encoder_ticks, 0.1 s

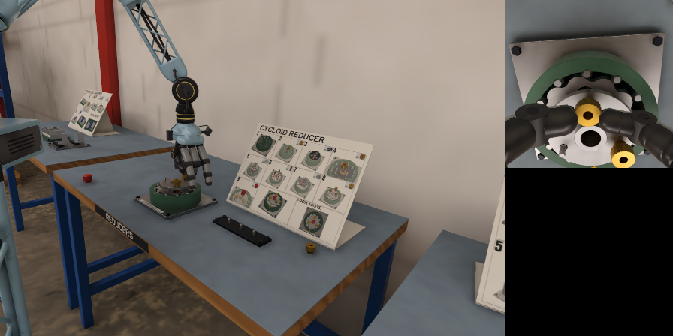R joints 24 42 -29 119 41 30 60, 443 -413 96, 0 1 -100, -80 -59 -1, 18, tips 0 -22 158, 30 95 176, 0 19 160, -30 96 176. Torso joints 571. Camera -581 -553 432, 95 -8 -29, -7 -100 5
2317,2525,1719,3397,2519,2389,2732,18,0,-22,158,30,95,176,0,19,160,-30,96,176,571

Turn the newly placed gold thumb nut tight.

2260,2549,1650,3397,2592,2419,2960,3,0,-5,148,30,94,176,0,-9,142,-30,96,176,571
